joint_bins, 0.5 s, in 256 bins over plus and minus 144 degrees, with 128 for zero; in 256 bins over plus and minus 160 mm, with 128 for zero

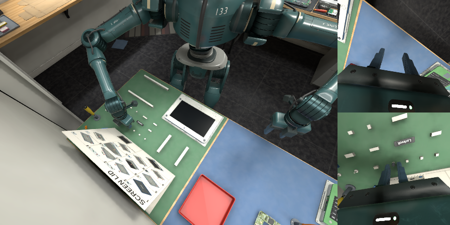R joints 71 47 -97 86 -102 69 -120, 481 -267 33, 0 0 -100, 31 95 0, 19. L joints 103 84 -114 115 -93 80 -147, 366 400 173, 0 0 -100, -4 100 0, 50. Torso joints 458. Base. Camera 719 87 802, -43 -19 -88, -33 94 -4

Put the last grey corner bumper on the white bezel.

127 128 128 127 128 127 128 45 128 128 128 128 128 128 128 116 128 128 128 128
